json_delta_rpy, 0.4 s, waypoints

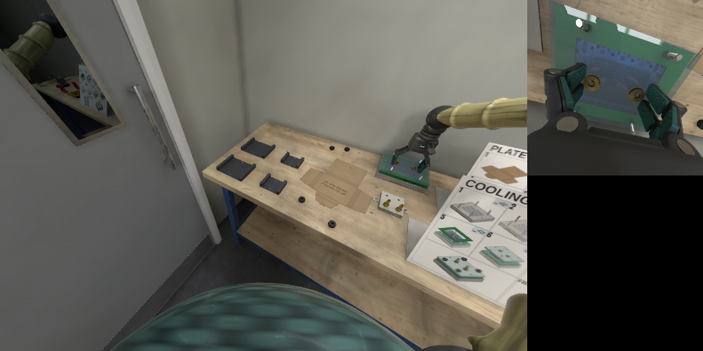R 778 -638 64, 1 0 -100, 51 86 0, 93. Base. Camera 132 2 596, 72 3 -70, 4 -100 0

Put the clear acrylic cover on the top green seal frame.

{"arm": {"position": {"x": -2.1, "y": 3.9, "z": -2.0}, "rotation": {"roll": 0.6, "pitch": -0.4, "yaw": 0.0}, "grip": 0.74}}
